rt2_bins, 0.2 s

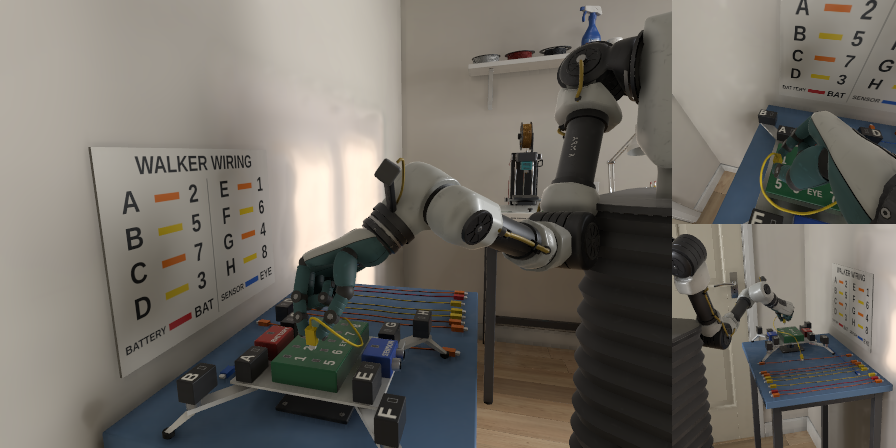R 634 -242 123, 50 25 -83, 47 -88 2, 2, tips 15 35 125, 16 59 126, 7 45 64, -10 43 57, -22 42 52. Base. Camera 881 144 324, -59 -79 -16, -80 60 -4

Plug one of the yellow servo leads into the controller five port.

0 128 128 126 129 128 127 255 128 128 128 128 128 128 128 128 128 128 128 128 128 128 128 128 128 128
